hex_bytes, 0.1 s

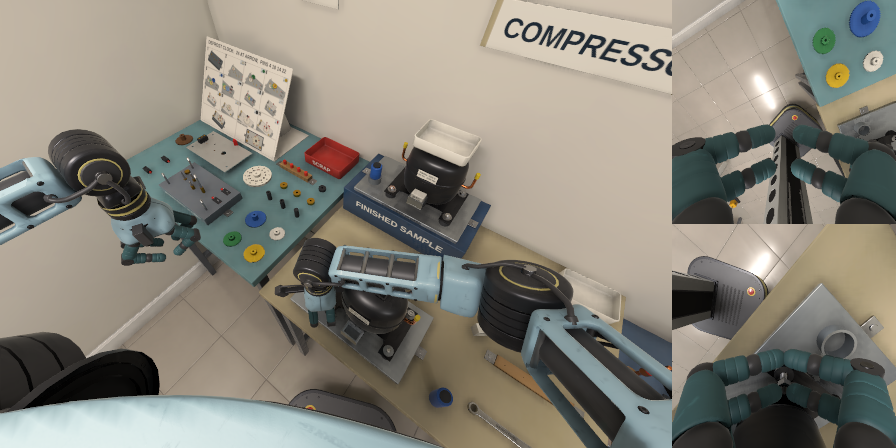R -34 647 230, 0 100 0, -11 0 99, 0, tips 19 -6 109, 19 7 108, -19 10 109, -19 -10 108. L -316 456 271, 0 100 0, 90 0 44, 14, tips 19 15 109, 19 -15 109, -19 -15 109, -19 15 109. Base. Camera 1493, 0 80 59, 100 0 0

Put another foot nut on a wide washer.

803801820800800800FFF800800800800800800800800800800800800800800800800800800DFF800800800800800800800800800800800800800800800
